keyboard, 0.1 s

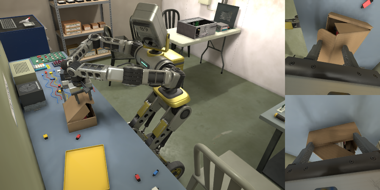R -406 744 1063, 17 91 -39, 91 1 42, 108. L -307 658 931, 2 98 19, -90 10 -42, 55. Base. Camera 815, 1 56 83, 100 -1 0

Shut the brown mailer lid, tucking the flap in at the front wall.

L> f4 k2 j4 x5
